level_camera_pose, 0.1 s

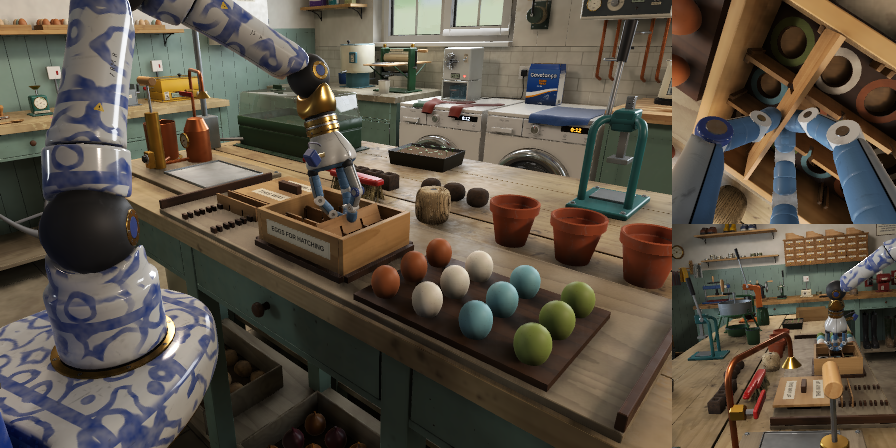R 13 301 812, 24 95 -21, -65 32 69, 0, tips 0 -11 146, 5 4 146, -6 4 145. Base. Camera 386, -1 36 93, 100 2 0
R503575453524595479435532569000t500500500i500500500m500500500 B500500500

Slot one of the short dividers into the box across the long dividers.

R504575452517598487433521571000t500513494i486491490m514491491
